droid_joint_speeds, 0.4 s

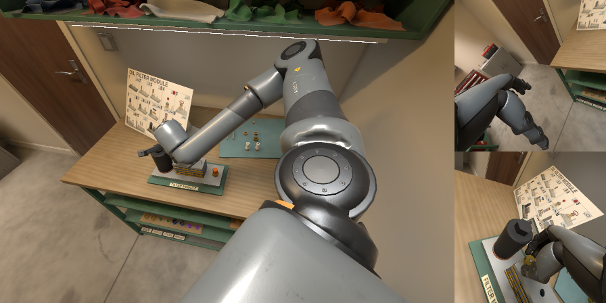R joints 78 79 -104 128 37 -68 113, 539 -244 118, 0 0 -100, 88 -47 0, 24, tips 18 26 123, 25 64 124, 6 69 125, -13 40 58. L joints 20 47 -7 128 39 -97 36, 541 272 254, 0 0 -100, -100 0 0, 96, tips 17 13 122, 29 -106 123, 6 -107 125, -18 -107 121. Torso joints 731. Base. Head -48 48. Camera 102 -59 624, 45 -50 -74, -74 -67 0

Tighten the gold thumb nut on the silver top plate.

[0.00, 0.01, 0.00, 0.01, 0.00, 0.02, -0.05, 0.77, 0.000, 0.000, 0.000, 0.000, 0.000, 0.000, 0.000, 0.000, 0.000, 0.000, 0.000, 0.000, 0.00, 0.00, 0.00, 0.01, 0.00, -0.01, 0.01, 0.00, 0.000, 0.000, 0.000, 0.000, 0.000, 0.000, 0.000, 0.000, 0.000, 0.000, 0.000, 0.000, 0.000, 0.000, 0.000, 0.000, 0.00, 0.00]
